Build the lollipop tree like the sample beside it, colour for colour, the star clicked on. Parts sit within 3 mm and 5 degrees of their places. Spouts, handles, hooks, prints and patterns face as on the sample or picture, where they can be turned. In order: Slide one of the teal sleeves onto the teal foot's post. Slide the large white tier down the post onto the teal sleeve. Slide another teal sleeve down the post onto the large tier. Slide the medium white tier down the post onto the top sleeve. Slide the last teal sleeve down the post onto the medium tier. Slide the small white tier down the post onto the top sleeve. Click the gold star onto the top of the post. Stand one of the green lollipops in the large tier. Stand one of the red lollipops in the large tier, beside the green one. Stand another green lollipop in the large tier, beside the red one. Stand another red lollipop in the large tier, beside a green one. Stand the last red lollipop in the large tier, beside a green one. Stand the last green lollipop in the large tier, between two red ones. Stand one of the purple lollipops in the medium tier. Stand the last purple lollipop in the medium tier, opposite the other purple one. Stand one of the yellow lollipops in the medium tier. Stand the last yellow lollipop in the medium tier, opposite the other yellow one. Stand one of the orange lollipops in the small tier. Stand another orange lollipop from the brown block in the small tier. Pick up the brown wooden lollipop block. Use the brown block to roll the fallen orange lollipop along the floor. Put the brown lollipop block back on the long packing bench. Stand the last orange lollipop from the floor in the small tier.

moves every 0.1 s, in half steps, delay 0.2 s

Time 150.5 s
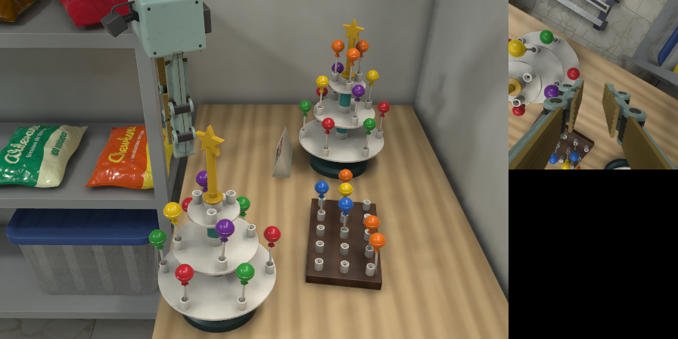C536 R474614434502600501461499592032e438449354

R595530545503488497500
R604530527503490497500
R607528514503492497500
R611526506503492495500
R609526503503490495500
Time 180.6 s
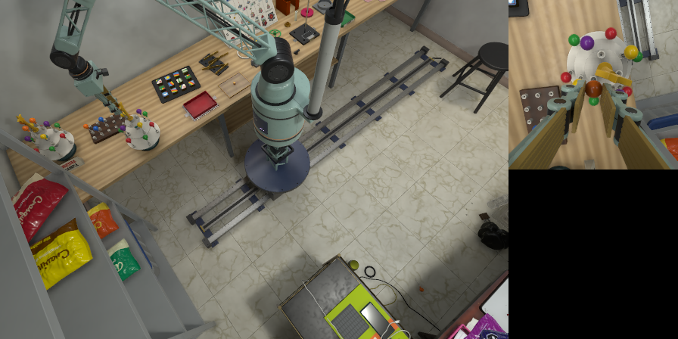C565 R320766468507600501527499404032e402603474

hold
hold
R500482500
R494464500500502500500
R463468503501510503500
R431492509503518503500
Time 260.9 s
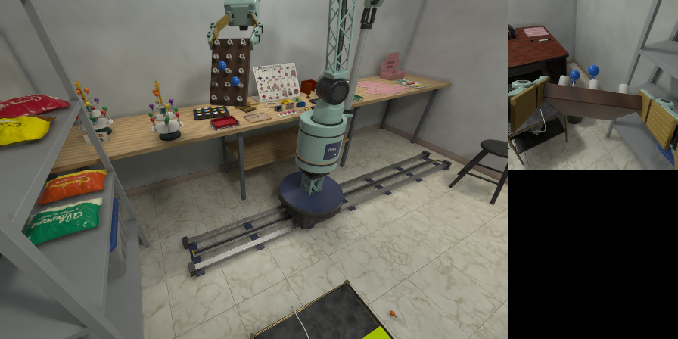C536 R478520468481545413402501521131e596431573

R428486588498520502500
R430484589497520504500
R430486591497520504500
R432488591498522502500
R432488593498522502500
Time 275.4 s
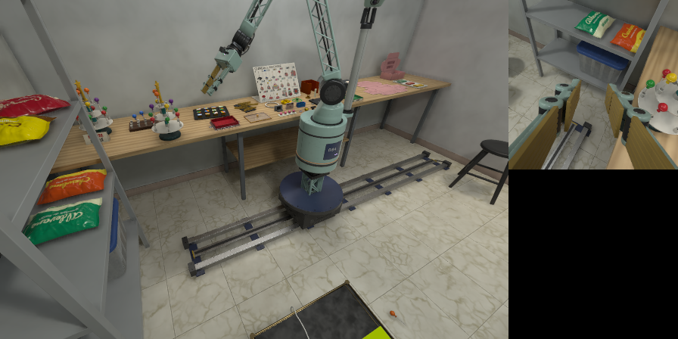C536 R439583552447562443426498567040e557439587

R561488402499482496500
R561492404498482498500
R557494405498482498500
R551496417498484498500
R543496430498486498500
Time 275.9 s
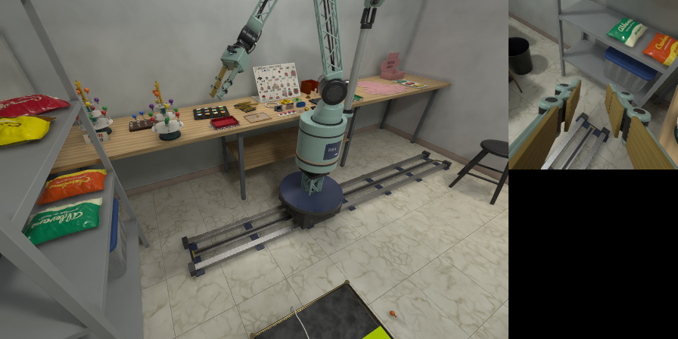C536 R454581527456564437418499557040e567436578

R530498450498488500500
R517500468
R508500487
R503500494498496498500
hold
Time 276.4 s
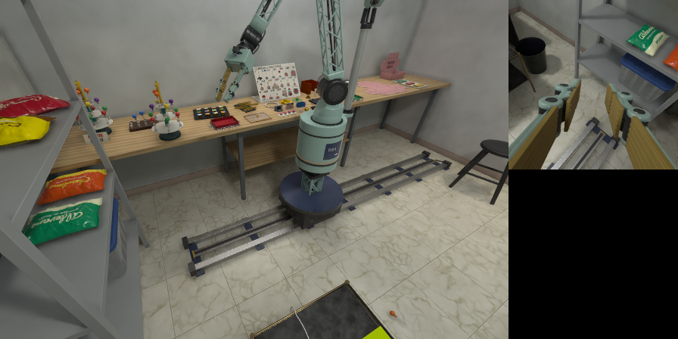C536 R461580515461564434414499551040e570435575

hold
hold
hold
R512502488500498500500
R526504474500494500500
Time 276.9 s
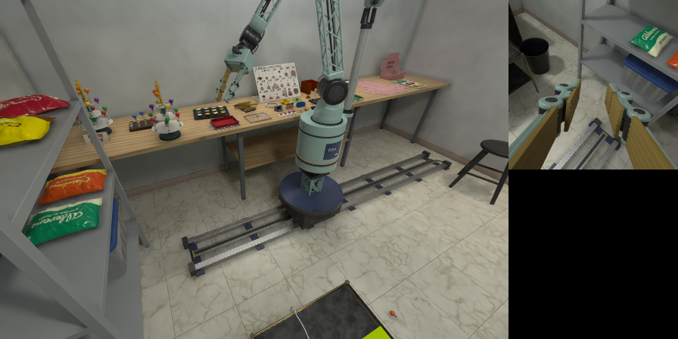C536 R461580515462564434413500550040e569436575

R548508450502488500500
R564512435504484501500
R576512422504482499500
R578512421502480498500
R579512419502478498500
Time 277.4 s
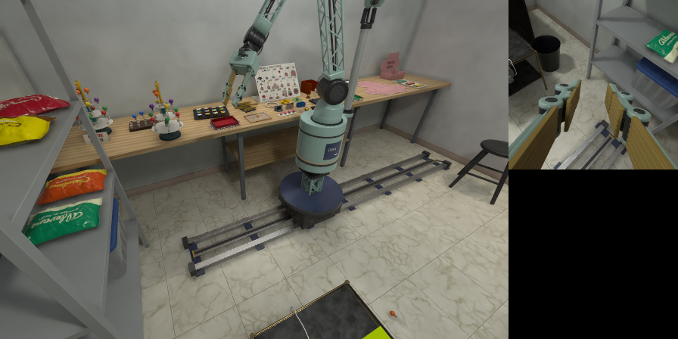C536 R475583502469566432409499541040e574435571

R579514419502478498500
R579514419502478498500
R578514421500478498500
R579512419501478496500
R579514419501478496500
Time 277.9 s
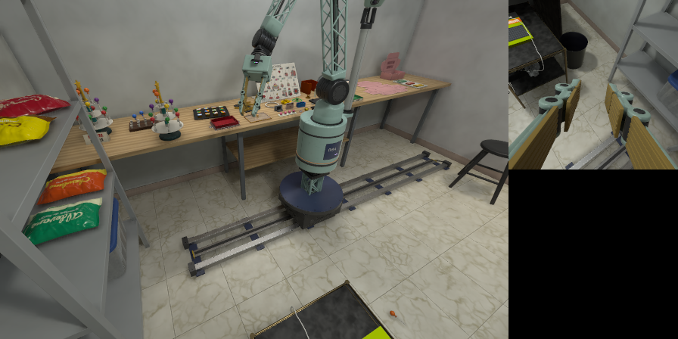C536 R493586482480569430403497526040e578434566

R578514421502478498500
R578516423502478498500
R582518423500478498500
R582524425501478496500
R585526430501478496500
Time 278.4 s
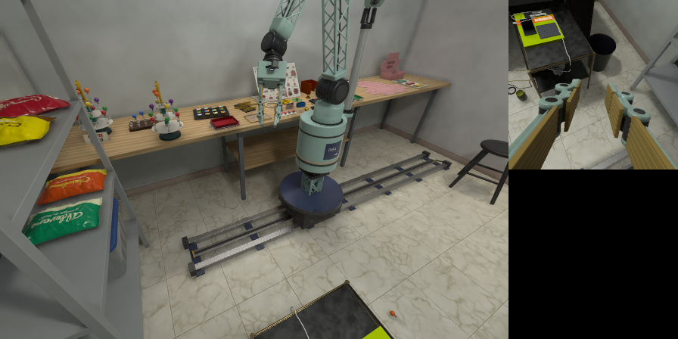C536 R515590461493571430400498508040e580434559

R585530432500478498500
R586534436500480498500
R586536438500480498500
R587540442500480498500
R587544444500482498500
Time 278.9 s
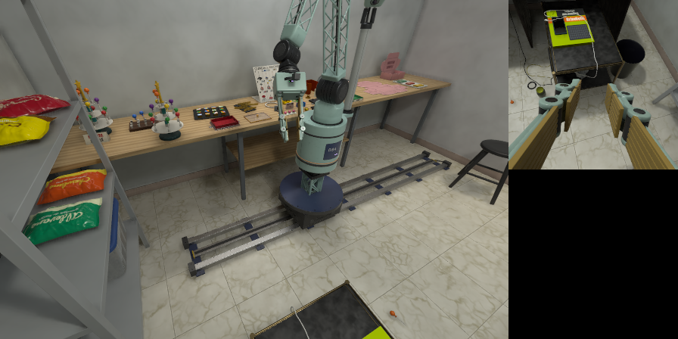C536 R540599441506574433401498489040e578437544

R590546449501482496500
R590550453501482496500
R589554457502482498500
R589556461502484498500
R588558465500484498500
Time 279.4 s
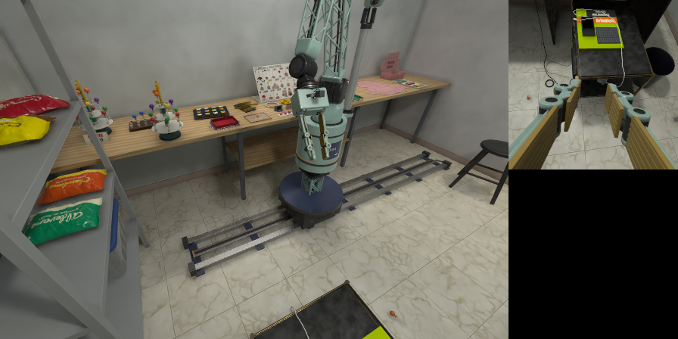C536 R563612428516576436403499474040e578442526

R588564467500484498500
R587566470500486498500
R587566474500486498500
R586568480502486500500
R586572482502488500500
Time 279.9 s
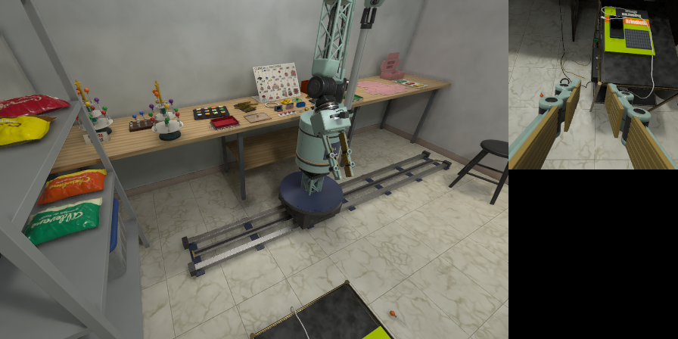C536 R584627421523577440407499463040e580449509

R585572484500488498500
R585574484500488498500
R585574484502488498500
R585574486502488500500
R585572486502488500500
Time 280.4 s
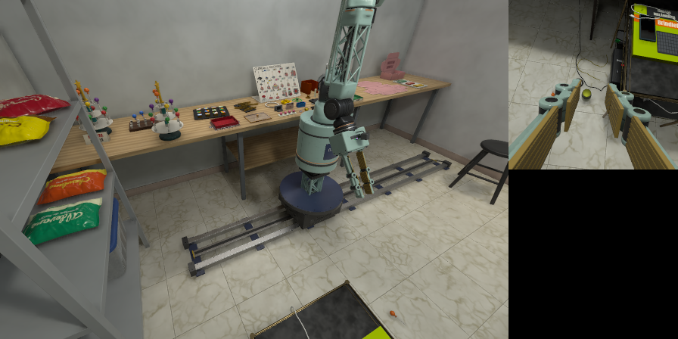C536 R607646416528578444411499454040e587462485

R587574487502488500500
R585572486502490498500
R583572484502490498500
R583572484500488500500
R585574486500488500500
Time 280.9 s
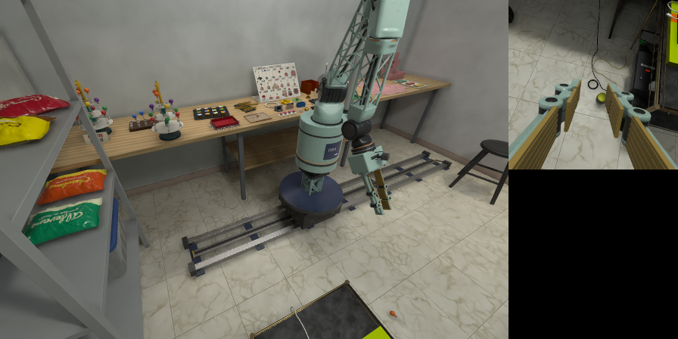C536 R632667412533580450417500444040e604481459

R585572486502490500500
R581568486502490500500
R571560486502490500500
R558550490500492498500
R541534494500494498500
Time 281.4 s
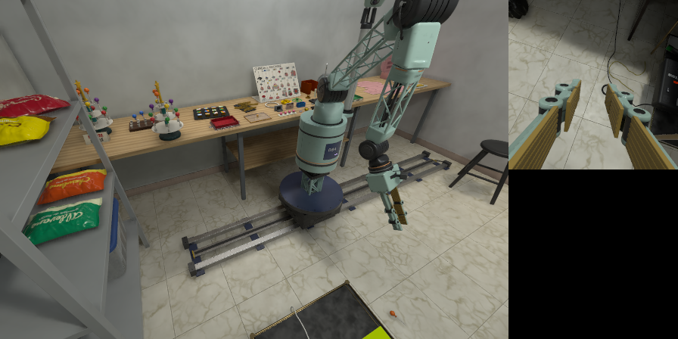C536 R652684408537581454422499437040e620496447

R523520495
R510506498
hold
hold
hold
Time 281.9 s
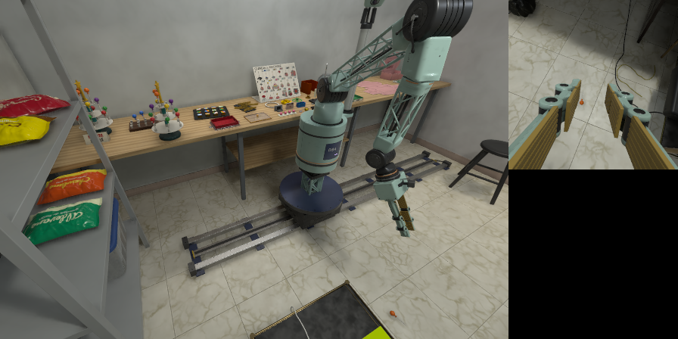C536 R660690407539581456424500435040e628504443

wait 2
R500502500
hold
R498502500
hold
R500500500
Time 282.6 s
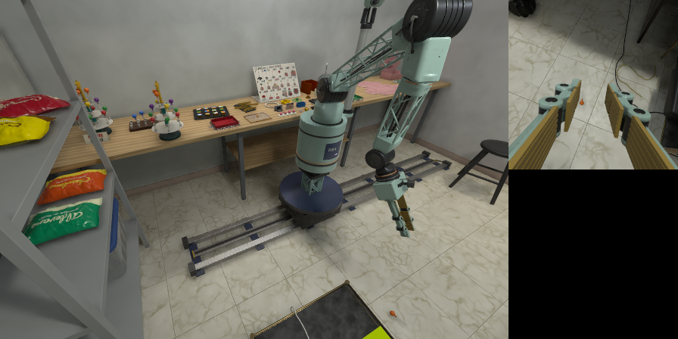C536 R660691407539581455424500435040e628504442

hold
R502508498
R505524497
R511548492
R518574487
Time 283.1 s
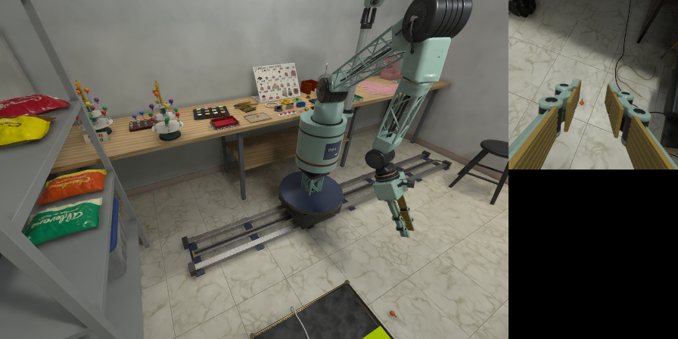C536 R660692407539581456424500435040e628507441

R523592483
R525600483500500502500
R527602484
R527604484
R525602483
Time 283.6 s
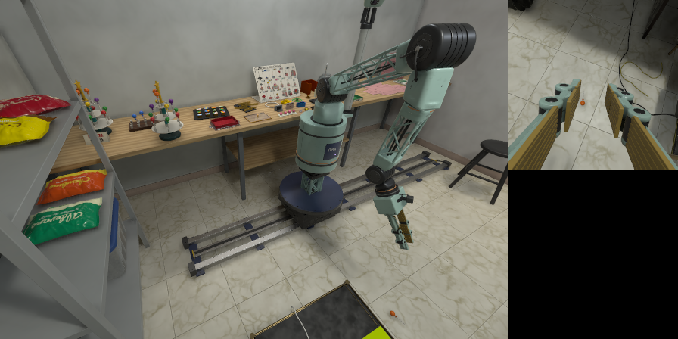C536 R665711403539581456425501434040e634525432

R525604483
R525604483
R525604483
R525602483
R527602484500500502500
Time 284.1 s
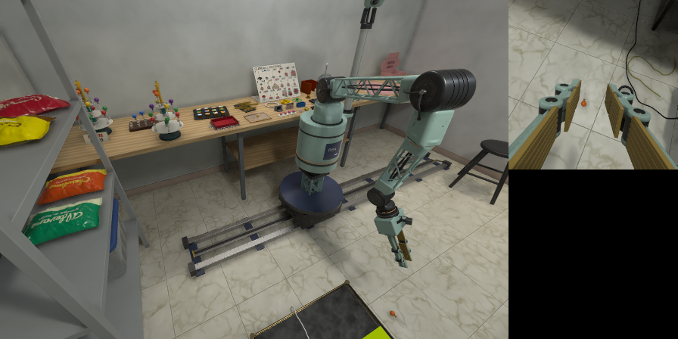C536 R673742398539581457425500434040e643559422

R527602484
R525602483500502502500
R525602483
R525602483
R525602483
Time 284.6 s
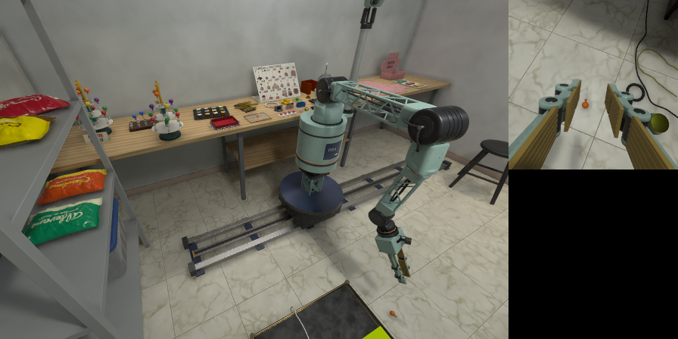C536 R679770394538582457425500434040e650585420

R522600485
R518596485
R516596486500500500500
R516596488
R514594490
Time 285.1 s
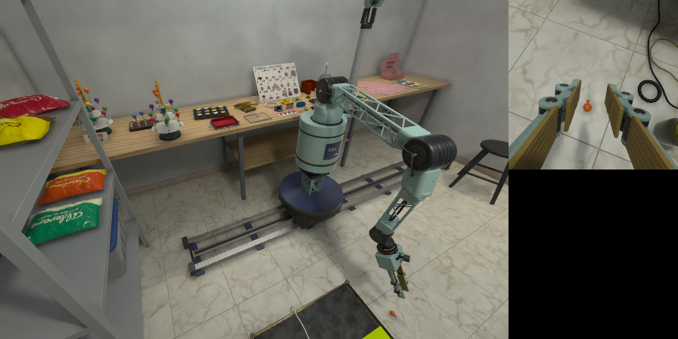C536 R685797389538582457425500434040e654612422

R511592492498502502500
R509590491
R507584493
R505574495
R503558494
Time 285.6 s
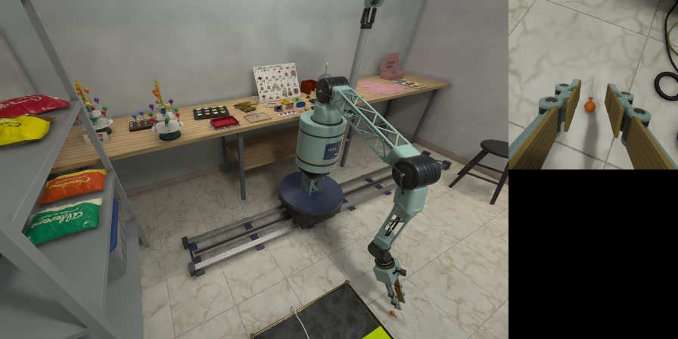C536 R688820387538583458425501434040e656632426

R501538496
R500518498
R500506498
hold
hold
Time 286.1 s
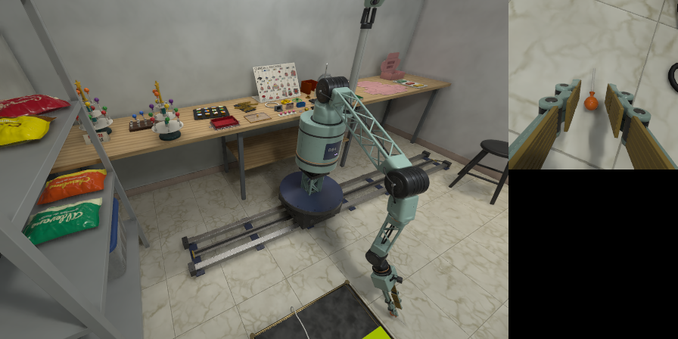C536 R689834386537582457425500434040e655646430

hold
R500516500500498500496
R498532502500496500500
R497542504500496500500
R498536500
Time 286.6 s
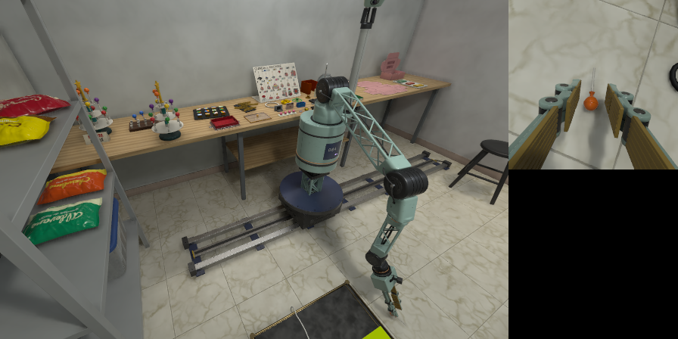C536 R689837386538582458425500433036e654650431

R498532500
R500522500
hold
R500504502
hold
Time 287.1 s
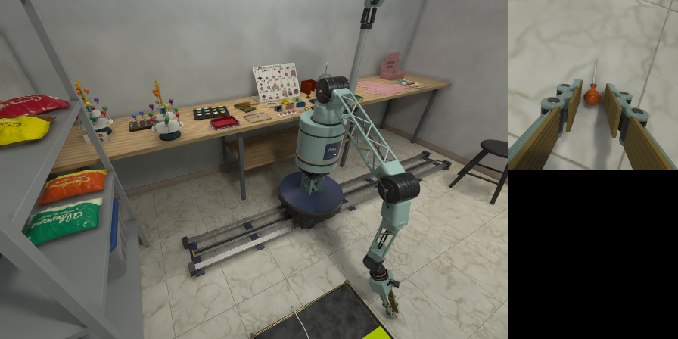C536 R689844386538582458426500433036e653657434

R500500500500498500487
R500500500
R500500500500500500500
R500502500
hold
R500500500
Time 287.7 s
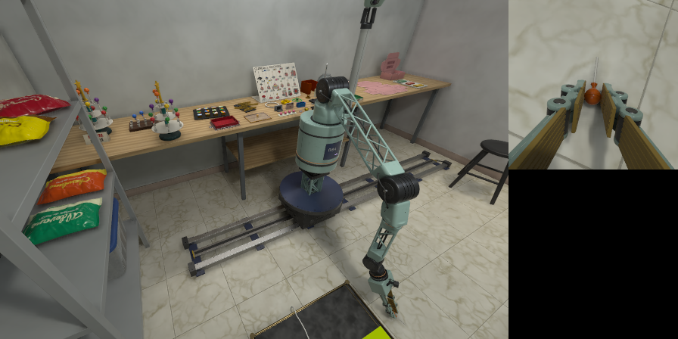C536 R689844387538582458426500432025e653658434

hold
hold
R500484500
R500466500
R500446502
R497434504
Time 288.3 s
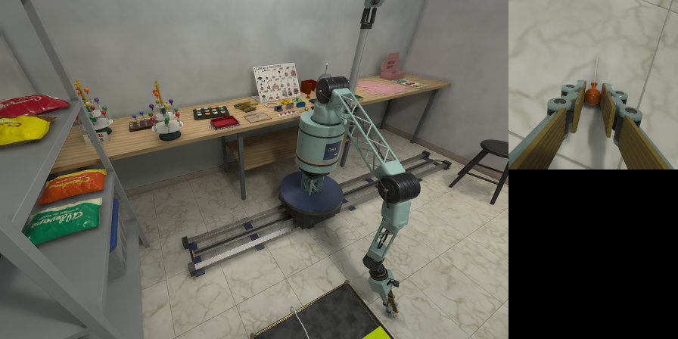C536 R689841386538582458426500432025e653654433

R498422502
R495418503
R493412505
R489406508
R486400510
